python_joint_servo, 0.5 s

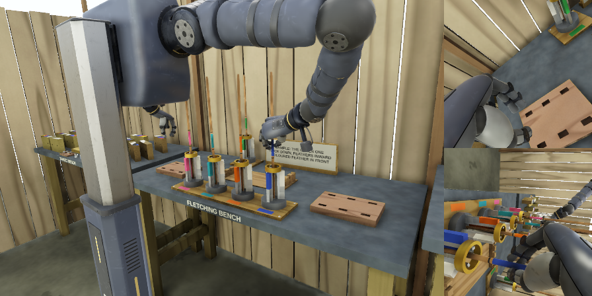R joints 21 84 -62 118 149 -34 -169, 359 -232 993, 63 45 -63, -56 83 4, 5, tips 14 35 125, 24 57 126, 6 54 126, -10 42 58, -22 41 53. L joints 22 92 -63 123 20 -35 77, 392 404 966, 1 1 -100, -100 -6 -1, 28, tips 15 -25 125, 24 -68 126, 6 -69 126, -10 -40 66, -22 -39 60. Torso joints 843. Base. Camera -421 -744 1221, 70 67 -24, 68 -73 -6
right.servo_j([0.362, 1.475, -1.088, 2.056, 2.595, -0.590, -2.943])
right.gripper.move(0.005)
right.move_thumb(0.014, 0.035, 0.125)
right.move_index(0.024, 0.057, 0.126)
right.move_middle(0.006, 0.054, 0.126)
right.move_ring(-0.010, 0.042, 0.058)
right.move_little(-0.022, 0.041, 0.053)
left.servo_j([0.375, 1.613, -1.094, 2.154, 0.349, -0.612, 1.337])
left.gripper.move(0.028)
left.move_thumb(0.015, -0.025, 0.125)
left.move_index(0.024, -0.068, 0.126)
left.move_middle(0.006, -0.069, 0.126)
left.move_ring(-0.010, -0.040, 0.066)
left.move_little(-0.022, -0.039, 0.060)
torso.move(0.843)
base.move(0.000, 0.000, 0.000)

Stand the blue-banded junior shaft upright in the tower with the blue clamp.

right.servo_j([0.329, 1.559, -1.092, 2.042, 2.670, -0.728, -2.945])
right.gripper.move(0.019)
right.move_thumb(0.015, 0.030, 0.124)
right.move_index(0.024, 0.061, 0.125)
right.move_middle(0.006, 0.061, 0.125)
right.move_ring(-0.010, 0.042, 0.060)
right.move_little(-0.022, 0.041, 0.054)
left.move_index(0.023, -0.068, 0.125)
left.move_little(-0.021, -0.039, 0.060)
